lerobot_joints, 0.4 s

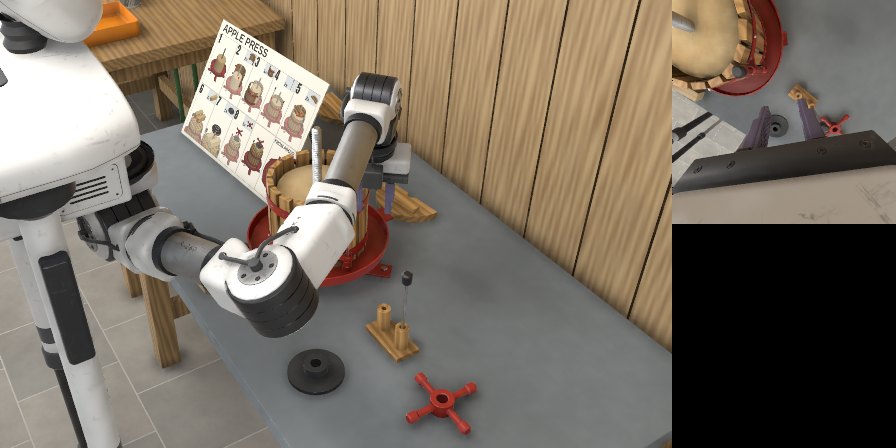R joints 82 101 -70 119 -69 93 -9, 632 -111 262, 10 12 -99, 77 -64 0, 38. Torso joints 576. Base. Camera 11 -989 1048, 42 67 -61, 85 -53 0
{"j1.pos": 81.6, "j2.pos": 100.6, "j3.pos": -69.5, "j4.pos": 118.7, "j5.pos": -69.0, "j6.pos": 93.2, "j7.pos": -8.9, "grip.pos": 34, "t1.pos": 575.7, "forward.pos": 0.0, "left.pos": 0.0, "turn_left.pos": 0.0}

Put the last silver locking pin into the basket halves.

{"j1.pos": 88.5, "j2.pos": 96.4, "j3.pos": -71.7, "j4.pos": 113.2, "j5.pos": -72.6, "j6.pos": 95.0, "j7.pos": -21.7, "grip.pos": 34, "t1.pos": 575.8, "forward.pos": 0.2, "left.pos": 0.1, "turn_left.pos": 0.0}
